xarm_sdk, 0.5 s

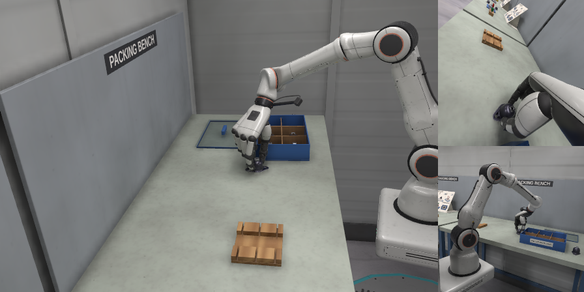R 595 20 28, 0 0 -100, 31 95 0, 22, tips 21 36 177, 22 93 178, 9 64 89, -14 60 80, -31 59 72. Base. Camera 218 1177 655, 37 -83 -42, -92 -38 -6
arm.set_servo_cartesian([595.0, 19.6, 28.3, 179.8, -0.2, 162.1])
arm.set_gripper_position(134)
arm.move_thumb(21.4, 35.7, 176.6)
arm.move_index(22.2, 92.9, 177.6)
arm.move_middle(9.3, 64.1, 89.4)
arm.move_ring(-14.1, 60.3, 79.7)
arm.move_little(-31.3, 59.4, 72.3)
base.move(0.0, 0.0, 0.0)

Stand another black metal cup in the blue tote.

arm.set_servo_cartesian([592.9, 2.4, 96.2, 179.8, -0.1, 157.0])
arm.set_gripper_position(39)
arm.move_thumb(22.3, 47.4, 174.4)
arm.move_index(23.7, 81.0, 174.5)
arm.move_middle(9.3, 64.2, 89.3)
arm.move_ring(-14.4, 59.9, 79.9)
arm.move_little(-30.4, 58.6, 72.4)
base.move(0.2, -0.2, 0.0)
